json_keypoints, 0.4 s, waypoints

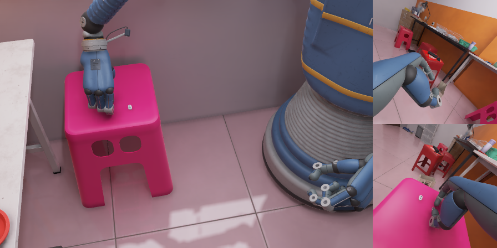R 597 -733 464, 3 3 -100, 78 63 4, 3, tips 30 54 176, 32 96 178, 11 70 120, -19 65 106. L 562 32 541, 31 -82 -48, -95 -32 -6, 19, tips 29 -44 176, 31 -106 178, 11 -71 119, -18 -65 107. Camera 1289 95 1573, -53 -37 -76, -56 83 -1
{"right": {"points": [593.0, -736.3, 583.7, 587.8, -739.9, 463.3, 605.9, -725.3, 464.4], "thumb": [29.6, 53.6, 176.3], "index": [32.5, 96.0, 178.4], "middle": [11.0, 69.6, 119.7], "ring": [-18.6, 64.6, 106.4]}, "left": {"points": [524.8, 130.4, 599.5, 543.4, 25.8, 540.3, 580.0, 38.2, 542.6], "thumb": [29.3, -43.7, 176.2], "index": [30.9, -105.9, 178.4], "middle": [11.0, -70.5, 119.4], "ring": [-18.4, -64.7, 106.7]}}

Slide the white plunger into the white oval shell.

{"right": {"points": [590.7, -736.7, 583.4, 585.5, -740.0, 463.0, 603.6, -725.7, 464.1], "thumb": [29.9, 53.1, 176.3], "index": [32.4, 95.9, 178.5], "middle": [11.0, 69.8, 119.2], "ring": [-18.6, 64.6, 106.5]}, "left": {"points": [524.7, 130.5, 599.3, 543.4, 25.9, 540.3, 579.8, 38.2, 542.6], "thumb": [29.2, -44.0, 176.1], "index": [30.1, -106.2, 178.5], "middle": [11.0, -70.6, 119.5], "ring": [-18.3, -64.7, 107.3]}}
